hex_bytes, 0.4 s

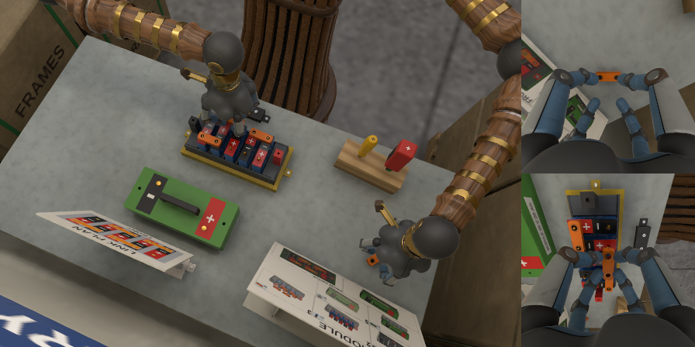R -72 912 452, -1 100 0, 93 1 37, 31, tips 0 -25 178, 26 1 178, 1 26 178, -26 0 178. L 331 994 105, 0 100 0, 26 0 96, 53, tips 0 37 179, 37 0 179, 0 -36 179, -36 0 178. Base. Camera 1897, 0 95 31, 100 0 0

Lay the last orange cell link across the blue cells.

8087FD9328088247ECEA4800800800800800800800800800800800800809806A45800800800BA6800800800800800800800800800800800800800800800
